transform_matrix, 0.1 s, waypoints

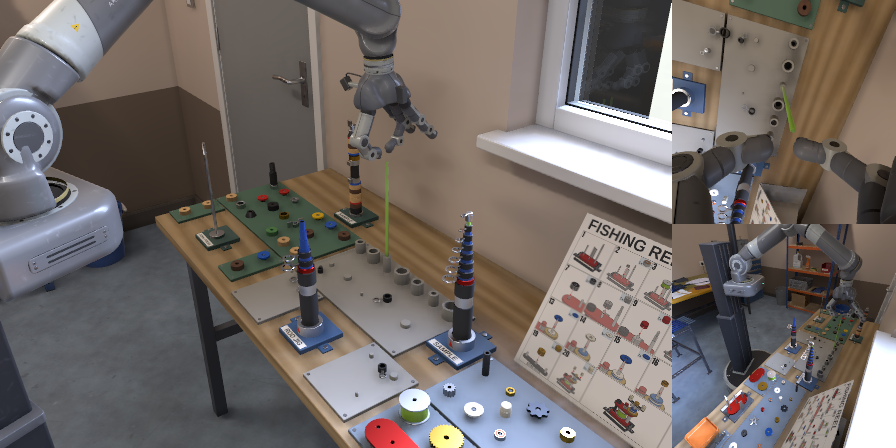R 726 -155 295, 5 -1 -100, 99 -14 6, 18, tips 0 -22 158, 30 122 159, 0 19 159, -30 123 159. Base. Camera -266 -850 763, 68 57 -46, 63 -78 -4
matrix: 0.136 0.989 0.054 0.726 0.991 -0.136 -0.011 -0.155 -0.004 0.055 -0.998 0.295; gripper: 0.018; thumb: 0.000 -0.022 0.158; index: 0.030 0.122 0.159; middle: 0.000 0.019 0.159; ring: -0.030 0.123 0.159
base: 0.000 0.000 0.000

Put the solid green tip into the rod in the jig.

matrix: 0.162 0.984 0.071 0.738 0.987 -0.162 -0.009 -0.154 0.003 0.071 -0.997 0.290; thumb: 0.000 -0.022 0.157; index: 0.030 0.126 0.155; middle: 0.000 0.020 0.160; ring: -0.030 0.125 0.157
base: 0.000 0.000 -0.001
